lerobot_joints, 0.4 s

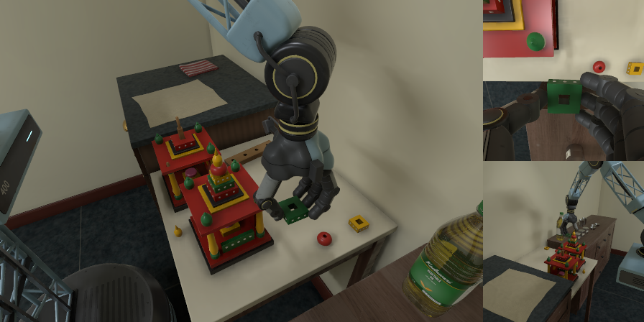R joints 5 41 -27 98 25 46 -44, 697 -280 960, 1 0 -100, 100 2 1, 43, tips 0 -33 176, 30 31 178, 0 33 178, -30 30 178. Torso joints 533. Base. Camera 504 -579 1364, 24 74 -63, 93 -36 -7
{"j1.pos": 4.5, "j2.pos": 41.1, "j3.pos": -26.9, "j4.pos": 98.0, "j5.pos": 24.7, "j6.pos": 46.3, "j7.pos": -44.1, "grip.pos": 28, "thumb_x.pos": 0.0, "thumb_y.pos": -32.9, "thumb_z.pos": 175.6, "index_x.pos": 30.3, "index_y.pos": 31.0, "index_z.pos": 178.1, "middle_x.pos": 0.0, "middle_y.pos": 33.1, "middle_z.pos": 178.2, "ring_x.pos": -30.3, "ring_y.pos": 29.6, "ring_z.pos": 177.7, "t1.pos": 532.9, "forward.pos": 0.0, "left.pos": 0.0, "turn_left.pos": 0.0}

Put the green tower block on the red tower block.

{"j1.pos": -1.0, "j2.pos": 34.3, "j3.pos": -30.0, "j4.pos": 98.9, "j5.pos": 21.1, "j6.pos": 52.4, "j7.pos": -39.5, "grip.pos": 18, "thumb_x.pos": 0.0, "thumb_y.pos": -25.5, "thumb_z.pos": 173.9, "index_x.pos": 30.3, "index_y.pos": 27.0, "index_z.pos": 176.9, "middle_x.pos": 0.0, "middle_y.pos": 27.5, "middle_z.pos": 176.4, "ring_x.pos": -30.3, "ring_y.pos": 26.6, "ring_z.pos": 176.7, "t1.pos": 532.9, "forward.pos": 0.1, "left.pos": 0.0, "turn_left.pos": 0.0}
